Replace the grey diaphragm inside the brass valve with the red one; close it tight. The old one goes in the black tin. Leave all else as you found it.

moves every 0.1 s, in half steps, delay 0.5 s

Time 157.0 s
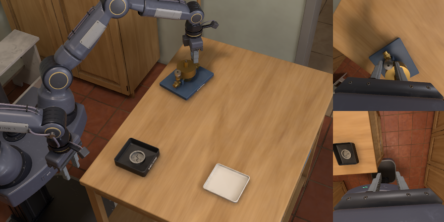C548 R407794458500600500454500411040e333710449 L506828621500600500531500405034e436741602

L498498500500380500500
L498498498500382500500
L496498498500382500500e506498484
L496496500500380500500
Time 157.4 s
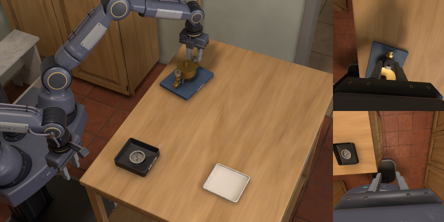C548 R407794458500600500454500411040e333710449 L506828621500600500593500464034e437740598

L498496502502382500500
L498496498500378500500
L498498498500384500500
L496498500500414500500
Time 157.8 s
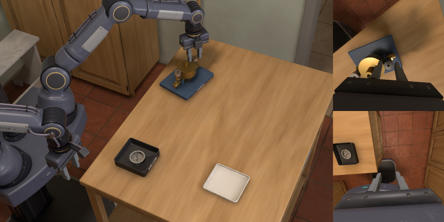C548 R407794458500600500454500411040e333710449 L507828621500600500587500550034e439740594

L498498500500444500500
L496498500500460500500e510506481
L496500500500462500500e525516448
L496500500500462500500e538530423
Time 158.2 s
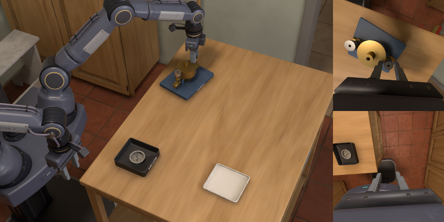C548 R407794458500600500454500411040e333710449 L507828620500600500515500599034e441740589

L498498498502464500466e545546414
L500494500502476500500e532540439
L500494500500490498500
hold
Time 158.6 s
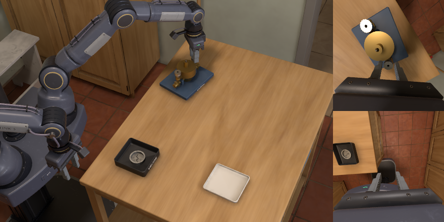C548 R407794458500600500454500411040e332710449 L506828621500600500469500595034e442740586

hold
L498498500500500500500
hold
hold
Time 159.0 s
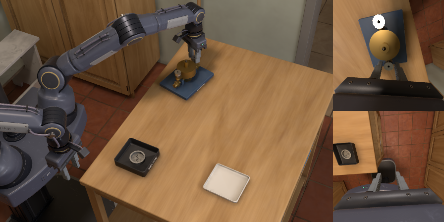C548 R407794458500600500454500411040e332710449 L506828620499600500444500583031e450748570

L498498500500548500500
L498498500500596500500
L498498500500614500500
L498498500500614500500e493492513
L498498500500618500500
L498498500500616500500
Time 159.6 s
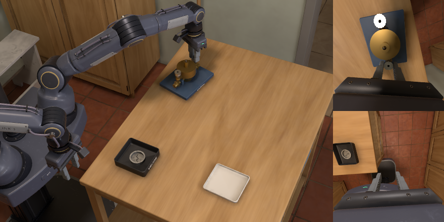C548 R407794458500600500454500411040e332710449 L506828621500600500443500582026e450748570

L498498498500616498500
L498498498500618498500
L498498498500618500500
L498498498500618500500
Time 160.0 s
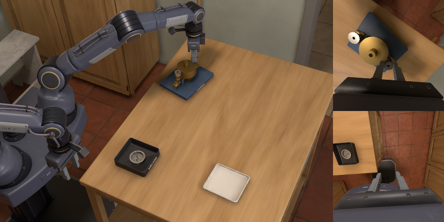C548 R407794458500600500454500411040e333710449 L506828621500600500516500599026e448746573

L496498498500616500500
L496498498498616500500
L496498498498616500500
L496498498500614500500
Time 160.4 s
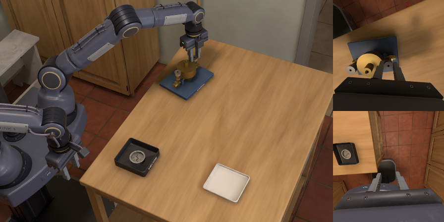C548 R407794458500600500454500411040e333710449 L506828621500600500586500552026e446743578

L496498498500616500500
L496498498500618500500
L496498498500618500500
L494498497500616500500e494500516
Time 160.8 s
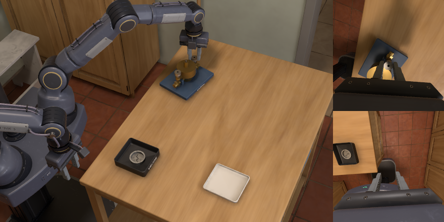C548 R407794458500600500454500411040e332710449 L507828621500600500594500467026e444741583

L494498499500618500500
L494498499500616500500
L496498500500616500500
L496498500500616500500
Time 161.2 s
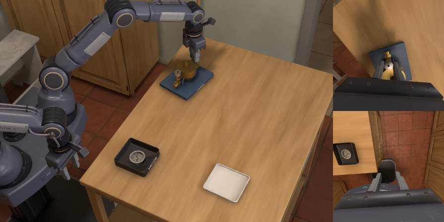C548 R407794458500600500454500411040e332710449 L507828621500600500536500407026e441740588

L496498500502614500500
L496498500502612500500
L496498500500584500500
L496498500500554500500
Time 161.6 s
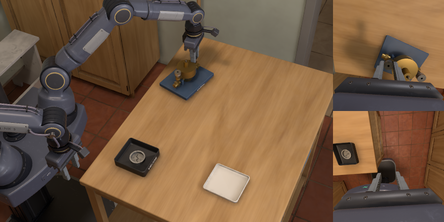C548 R407794458500600500454500411040e332710449 L507828621500600500453500412026e440740592

L496498500500540500500
L496498500500538500500
L496498500500538500500
L496498500500540500500
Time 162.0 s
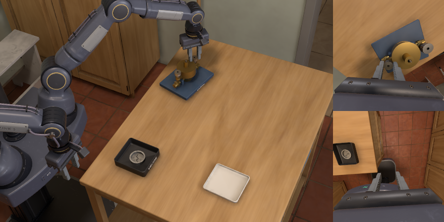C548 R407794458500600500454500411040e332710449 L507828620500600500402500478026e438740596

L498498500500540500500
L496498500500538500500
L496498500500528500500
L496498500500518500500
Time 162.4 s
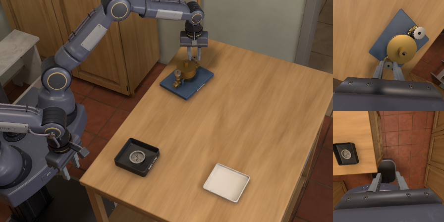C548 R407794458500600500454500411040e332710449 L507828620500600500400500509026e437740598

L498498500500512500500
L498498500500512500500
L498498500500512500500
L496498500500514500500
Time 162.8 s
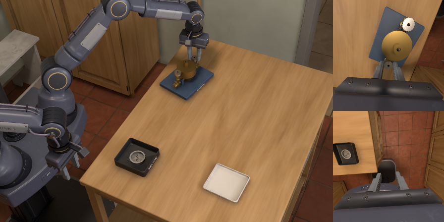C548 R407794458500600500454500411040e332710449 L507828621500600500407500537025e437741599

L496498500500522500500
L496498500500534500500
L496498500500540500500
L496498500500538500500
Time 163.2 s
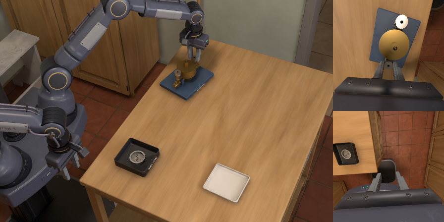C548 R407794458500600500454500411040e332710449 L507828621500600500414500552024e436741600

L498498500500496500500
hold
hold
hold
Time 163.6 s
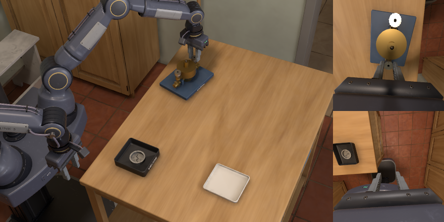C548 R407794458500600500454500411040e332710449 L507828621500600500421500561024e436741601

hold
L498498500500496500516
hold
hold
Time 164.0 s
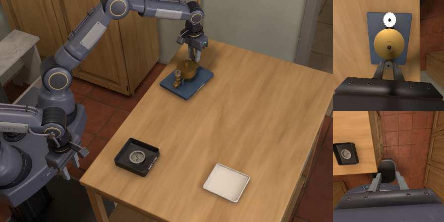C548 R407794458500600500454500411040e332710449 L507828621500600500428500569024e436741601

hold
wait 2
L496494498
L496478498
L496458500500496498500
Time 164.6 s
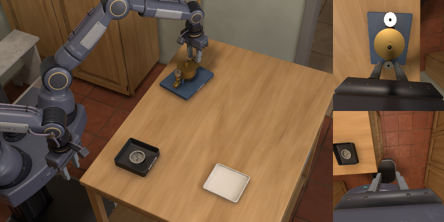C548 R407794458500600500454500411040e332710449 L507828621499600500427500569035e436742601

L496436500500470498500
L492424503500440500530
L475432512500420500500
L453454526500414500500
L436468534500414500500
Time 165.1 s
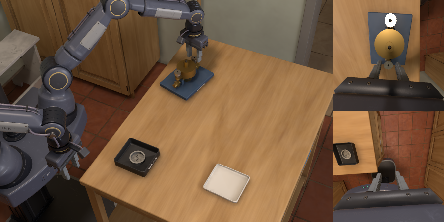C548 R407794458500600500454500411040e332710449 L506827621499600500427500568040e436741601

L428476537500412500500
L426478539500412500500
L430480537500418502500
L445484531500436502500
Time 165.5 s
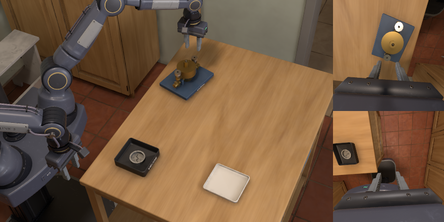C548 R407794458500600500454500411040e332710449 L505814621500600500410500543040e431735599

L462488518500458500500
L481494508500478500500
L492496503
hold
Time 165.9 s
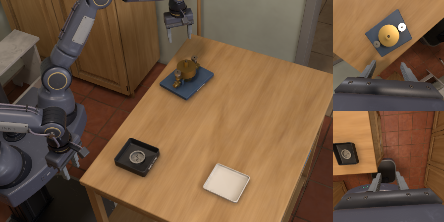C548 R407794458500600500454500411040e332710449 L492808629501600500402501479070e422726598

L496498500
hold
hold
hold
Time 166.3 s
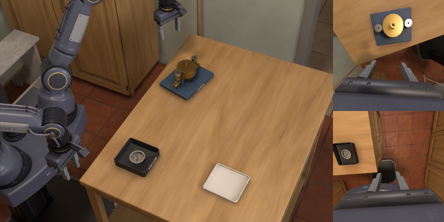C548 R407794458500600500454500411040e333710449 L482805634500600500419500441070e417723597

hold
hold
hold
hold
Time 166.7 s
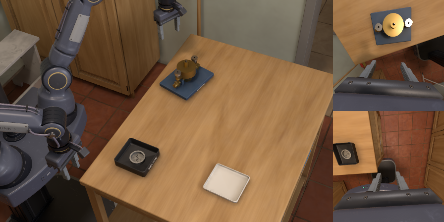C548 R407794458500600500454500411040e333710449 L482805635500600500420500439070e417723597

hold
hold
hold
hold
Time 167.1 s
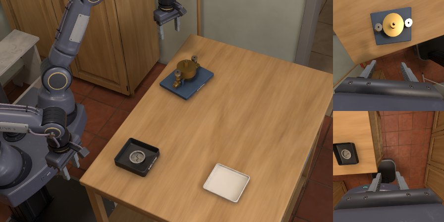C548 R407794458500600500454500411040e333710449 L482805635500600500420500440070e417723597

done
